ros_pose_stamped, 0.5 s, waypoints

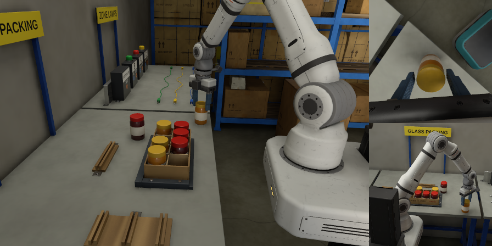R 402 -378 81, 0 0 -100, -79 61 0, 62. Base. Camera 313 702 479, 13 -90 -41, -99 -16 2
pose: {position: {x: 0.4024, y: -0.3777, z: 0.0815}, orientation: {x: 0.440, y: -0.898, z: 0.002, w: 0.001}}
gripper: {position: 0.0618}
base: {forward: 0.0000, left: 0.0000, turn_left: 0.000}

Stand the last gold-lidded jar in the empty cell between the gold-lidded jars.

pose: {position: {x: 0.4021, y: -0.3771, z: 0.0879}, orientation: {x: 0.439, y: -0.898, z: 0.003, w: 0.000}}
gripper: {position: 0.0419}
base: {forward: 0.0002, left: 0.0000, turn_left: 0.000}
